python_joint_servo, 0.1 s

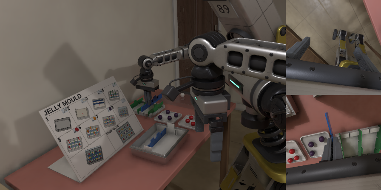R joints 84 85 -87 106 -92 87 -31, 373 -436 105, 1 -1 -100, 78 -62 1, 2. L joints -5 119 35 124 -50 95 -134, 289 282 315, 0 0 -100, 0 -100 0, 110. Torso joints 403. Base. Camera 441 780 647, -3 -92 -38, -99 7 -8
right.servo_j([1.458, 1.485, -1.513, 1.848, -1.609, 1.515, -0.534])
right.gripper.move(0.002)
left.servo_j([-0.082, 2.083, 0.608, 2.156, -0.867, 1.659, -2.342])
left.gripper.move(0.110)
torso.move(0.403)
base.move(0.000, 0.000, 0.000)

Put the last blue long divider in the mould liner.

right.servo_j([1.439, 1.470, -1.500, 2.017, -1.614, 1.517, -0.352])
right.gripper.move(0.000)
